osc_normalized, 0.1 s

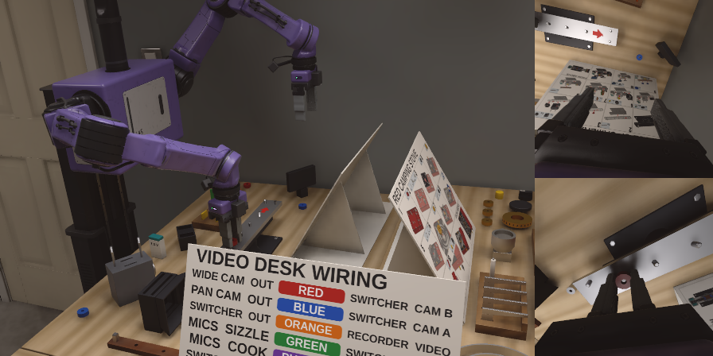R 416 -133 91, 0 0 -100, 29 96 0, 24. L 520 200 341, 0 0 -100, 0 100 0, 94. Base. Camera 1015 -1233 755, -38 85 -37, 92 38 -8

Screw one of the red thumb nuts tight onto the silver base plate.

[0.000, 0.000, 0.000, -0.001, -0.001, -0.355, 1.00, 0.000, 0.000, 0.000, 0.000, 0.000, 0.000, -1.00, 0.000, 0.000, 0.000]
